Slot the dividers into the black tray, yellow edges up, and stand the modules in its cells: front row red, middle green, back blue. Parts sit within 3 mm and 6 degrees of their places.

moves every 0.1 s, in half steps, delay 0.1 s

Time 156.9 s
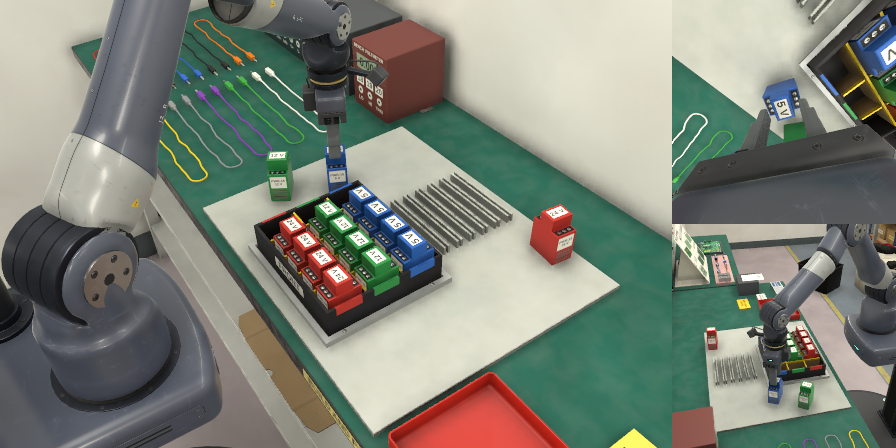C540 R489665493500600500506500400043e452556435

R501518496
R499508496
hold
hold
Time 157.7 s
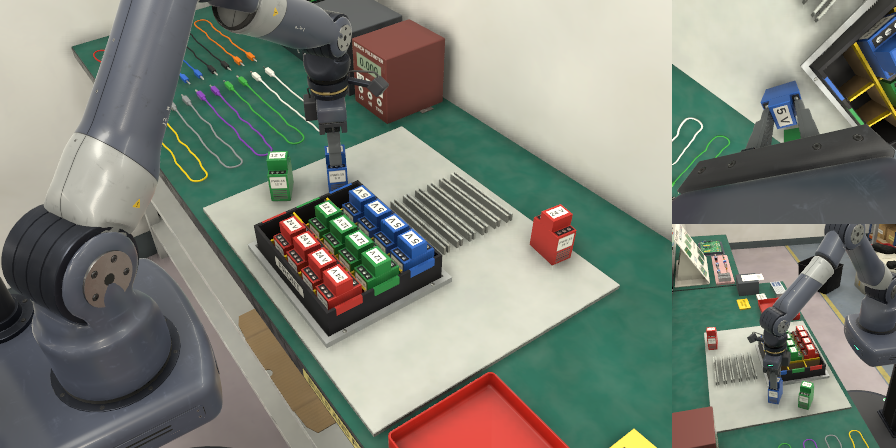C540 R489669494500600500506500400028e453558437

hold
R501498498
hold
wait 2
R499484497
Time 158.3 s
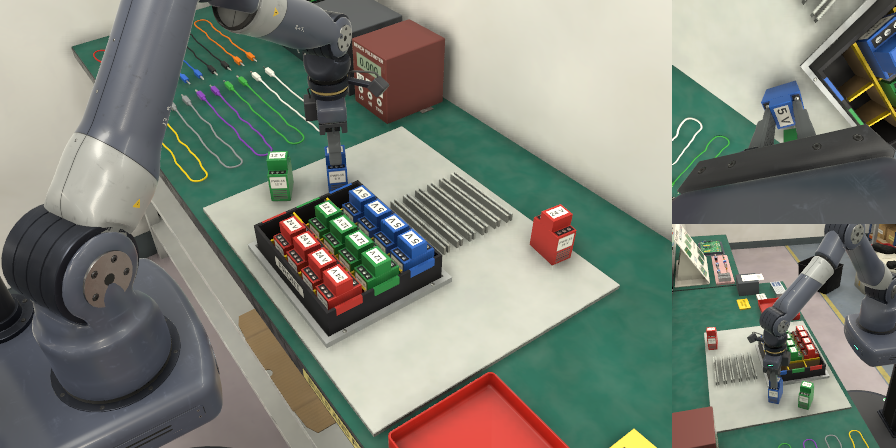C540 R489669493500600500506500400027e453558437

R499470497
R499448496500508500500
R501430492500520500500
R502422486500538500500
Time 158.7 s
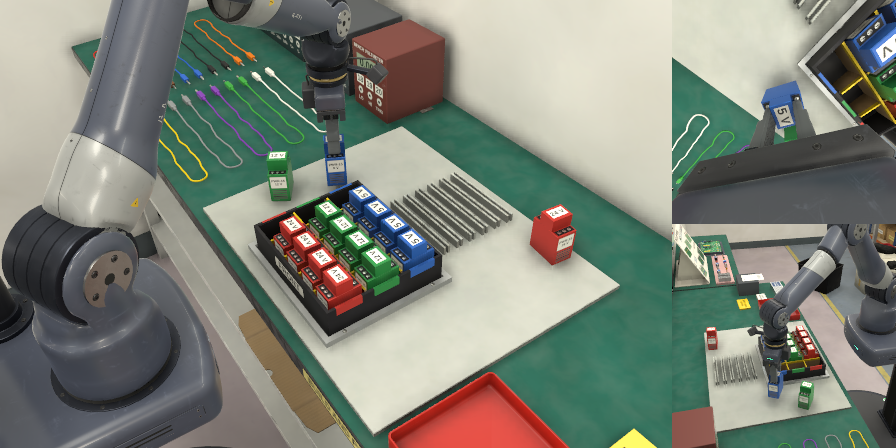C540 R489659493500600500499500400027e451554433

R505424478500552500500
R507432466501556498500
R509444452501558498500
R512464435500560500500
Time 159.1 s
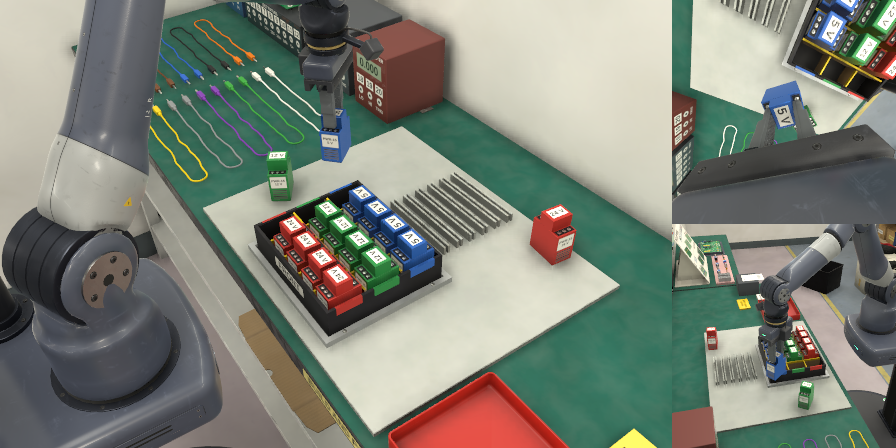C540 R491644486501600500458501409027e448546424

R517486428502558501500
R516500431502560501500
R512504443500558500500
R508506463498544499500
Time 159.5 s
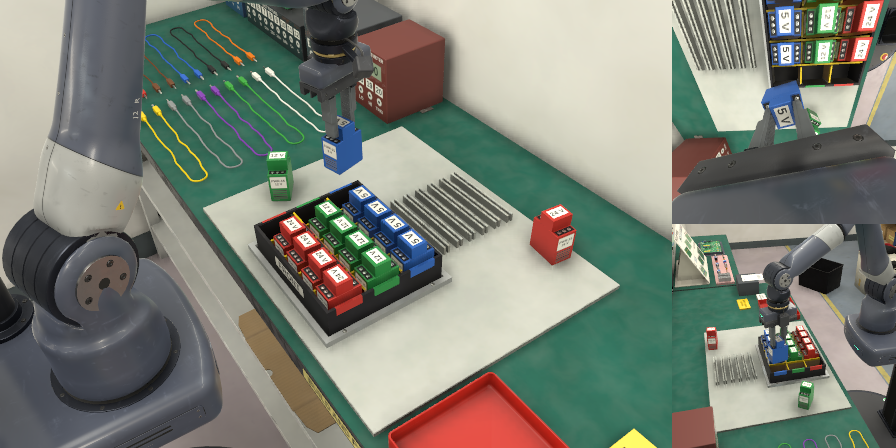C540 R494643472501600501423501437027e447542415

R502506480500528500500
R501504492500514500500
hold
hold
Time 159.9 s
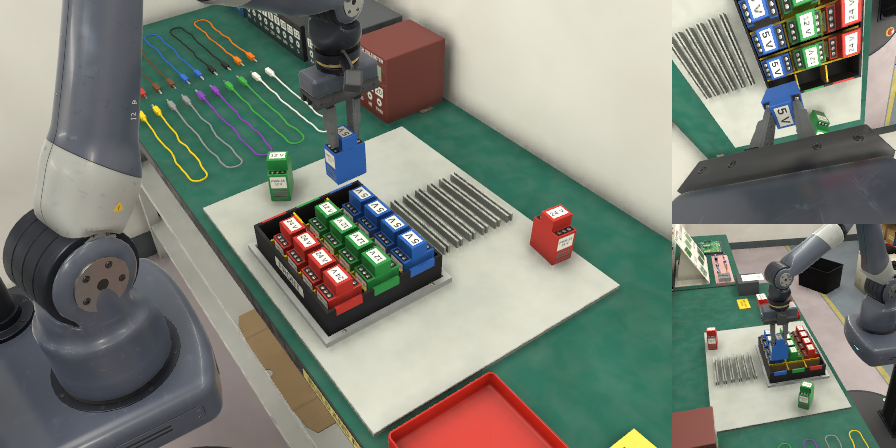C540 R494645469501600501415501448027e447542414

R499498497500500500500
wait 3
R500510500
R500524500
R501544498
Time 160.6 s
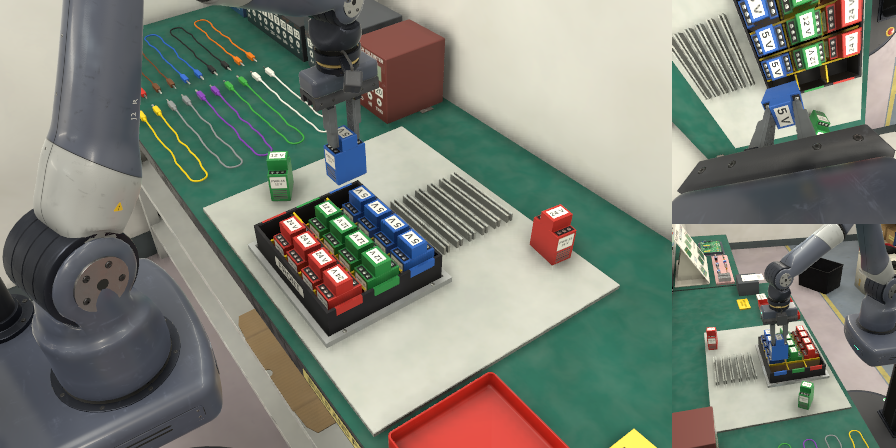C540 R494646470501600501415501448027e448542416

R501558498500500500500
R501566498
R501564498
R499554497
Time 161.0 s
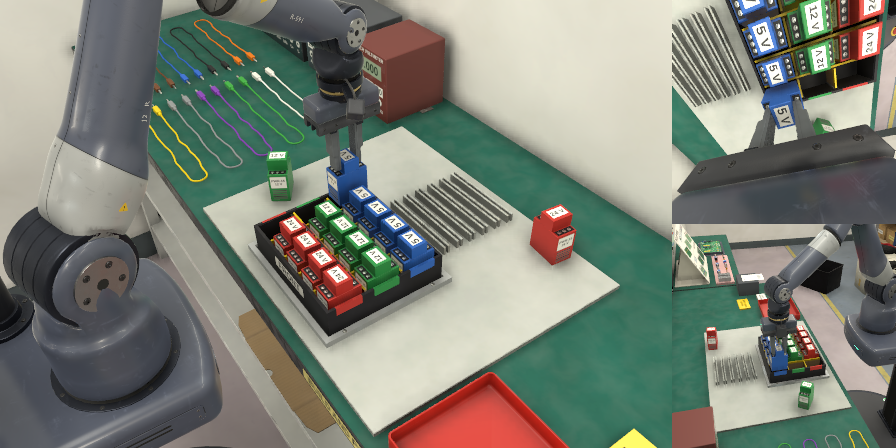C540 R495658470500600500415500448027e451546420

R499538497
R499524497
R501512498500500500516
R501504498
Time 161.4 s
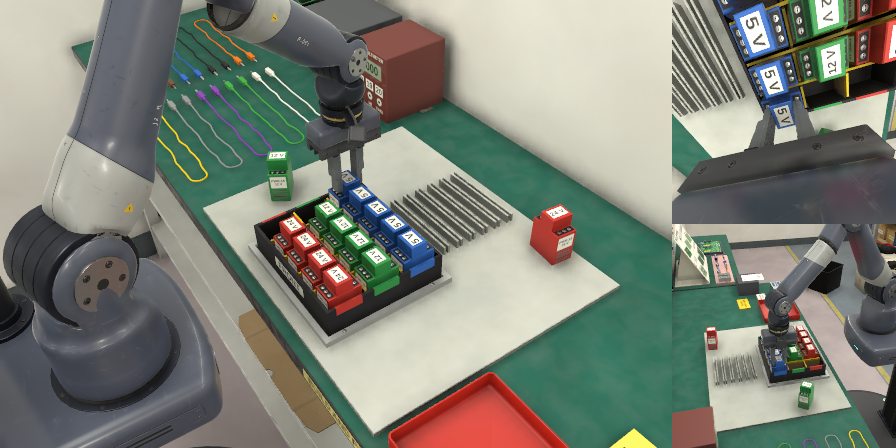C540 R495668470500600500415501448027e455550424

R498500499
hold
hold
hold
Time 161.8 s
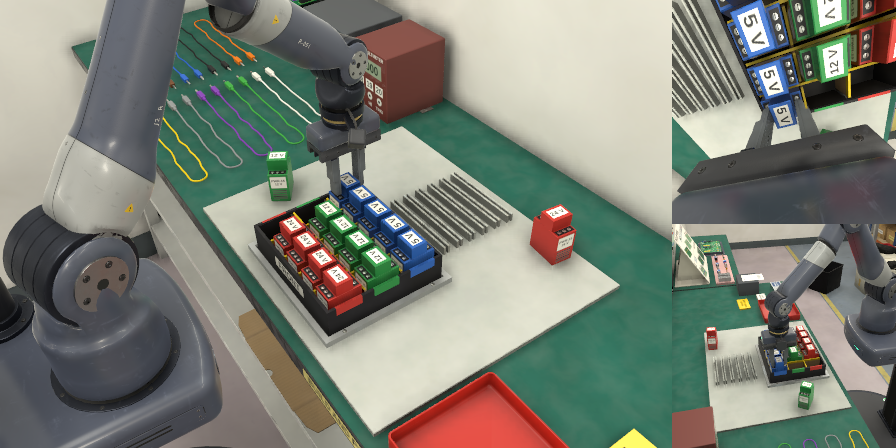C540 R494668470500600500415500448042e455550424

hold
R501498498
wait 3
R499486497
R499472497
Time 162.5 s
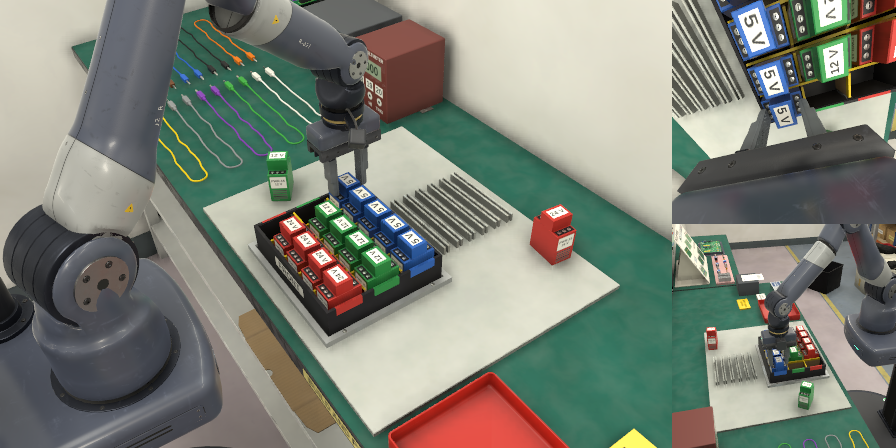C540 R495667470500600500415500448043e455550424

R499460497500494500500
R495454503500484500500
R476466515500470500500
R453484529500456500500
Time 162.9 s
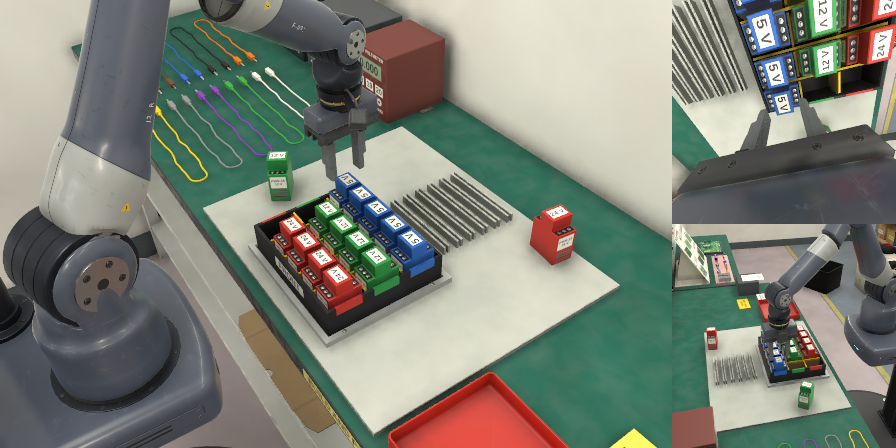C540 R492659471501600500422501438043e451546421

R432496543500446500500
R417500556500442500500
R412500558500442500500
R417500556500442500500
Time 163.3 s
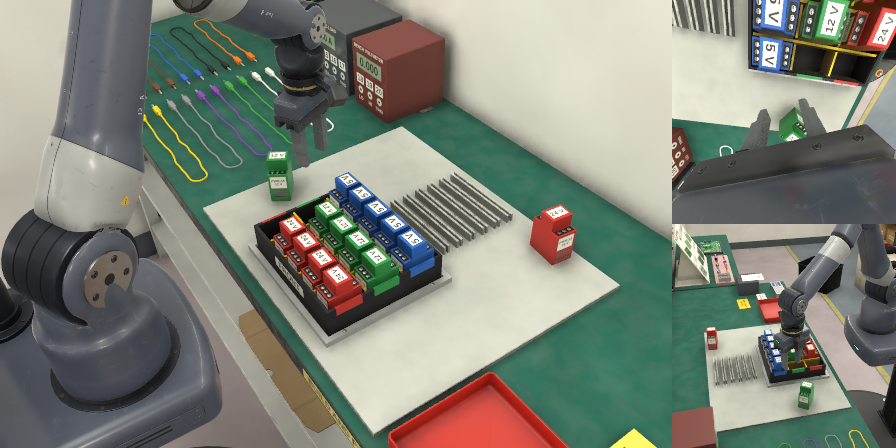C540 R478659482501600500450501413043e445546425

R434504544501446503500
R452506533501450503500
R471506518502462501500
R486506506500476500500
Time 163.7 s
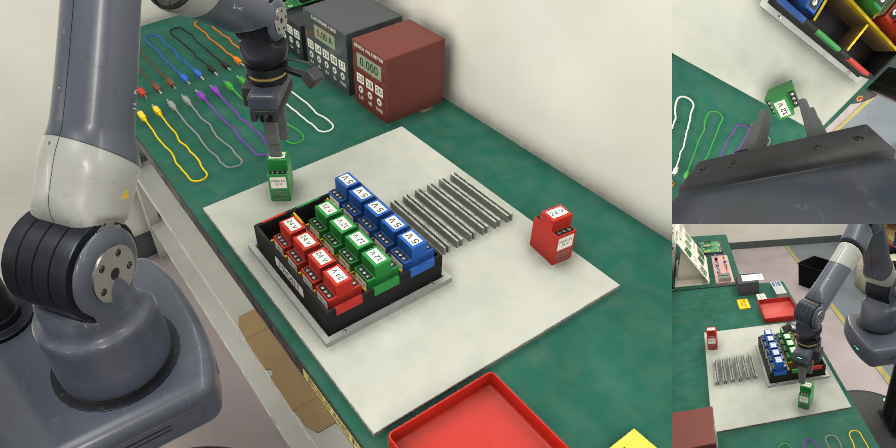C540 R464660491501600501490501400043e439547431

R494504500499488502500
hold
hold
hold
hold
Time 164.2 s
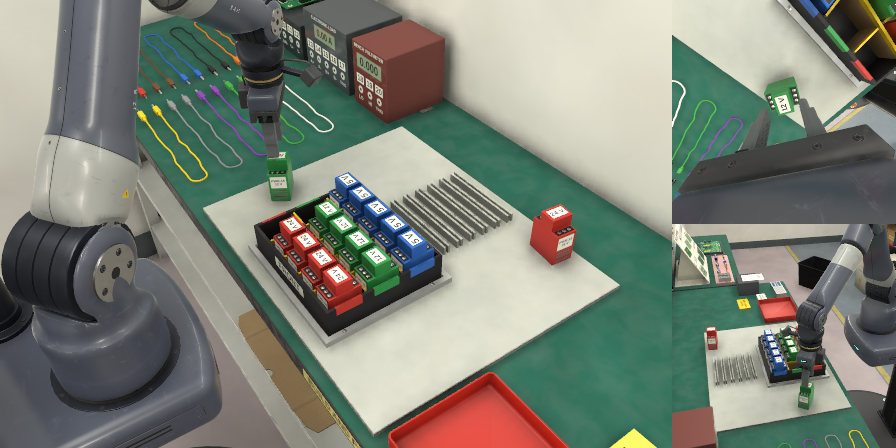C540 R463661492500600500496500400043e439548431

R503508499
R503518499502502501500
R501528498
R501532498
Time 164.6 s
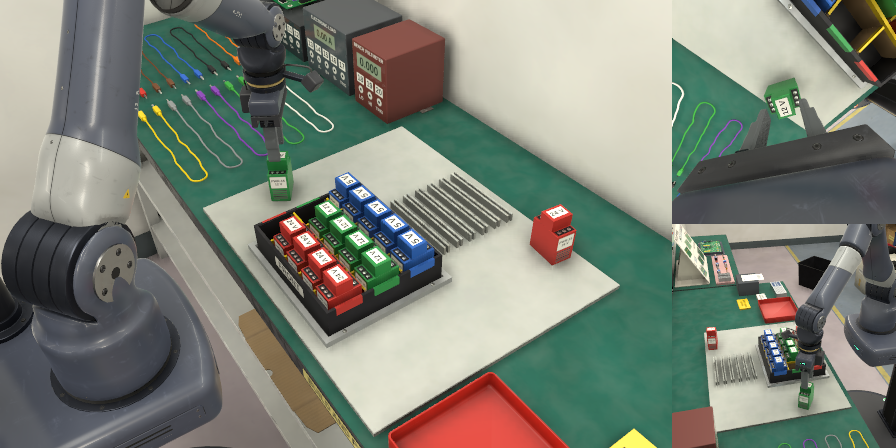C540 R464664492500600501495501400043e439549432

R501528498
R501518496
R499508496
hold
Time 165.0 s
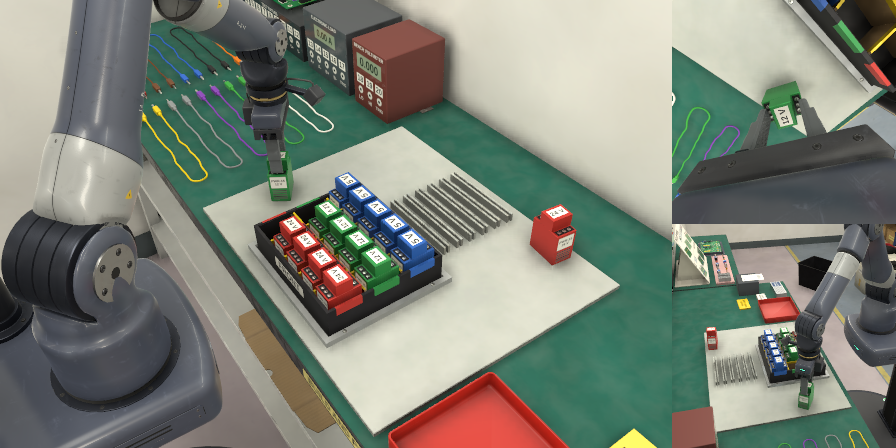C540 R464669492500600501495501400043e441551435

hold
R501498498501500498460
R501498498501500498460
R499498497500500500462
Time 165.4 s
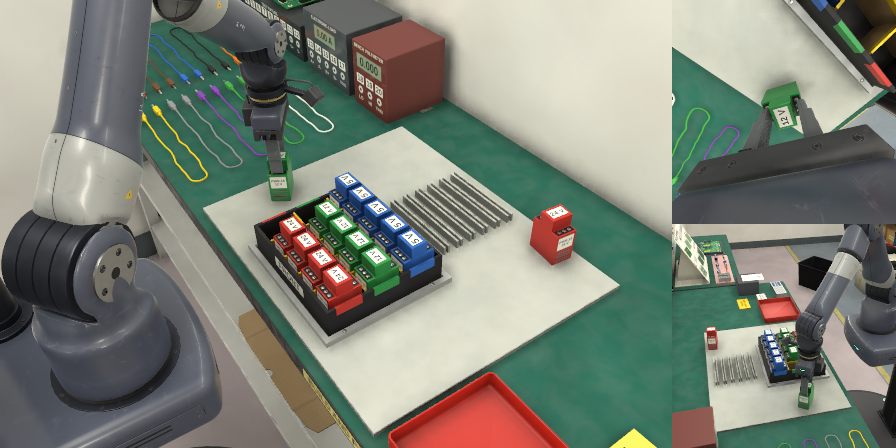C540 R464669492501600501495501400034e440551435

hold
R501498498
hold
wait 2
R501486498
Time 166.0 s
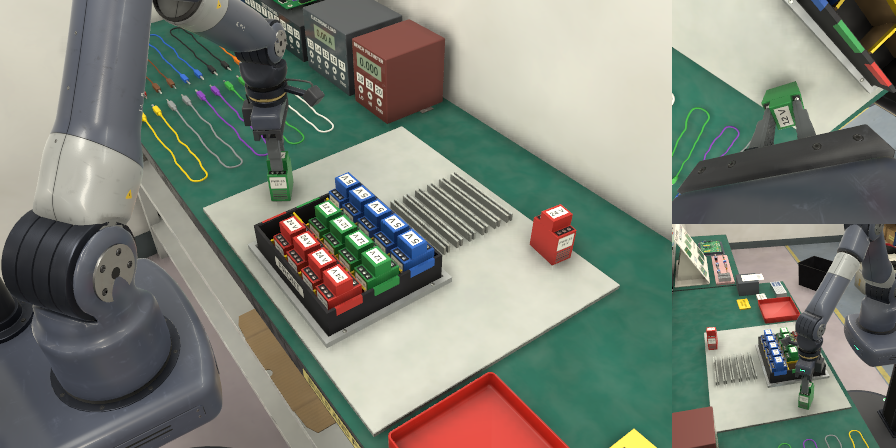C540 R464669492500600501495501400027e440551435

R501468498
R502442494500506500500
R504420489500516500500
R512406476500530500500
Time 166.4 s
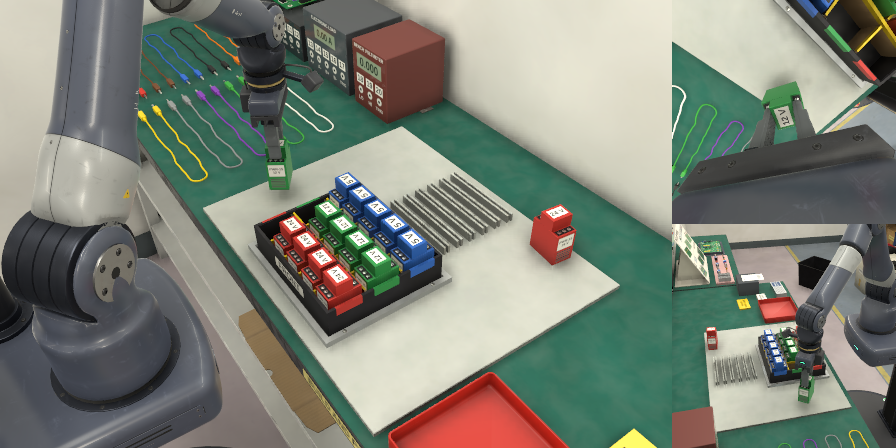C540 R464660491500600501491501400027e439548432

R518402462500544500500
R532422439500552500500
R544452420500556500500
R550478409500560500500
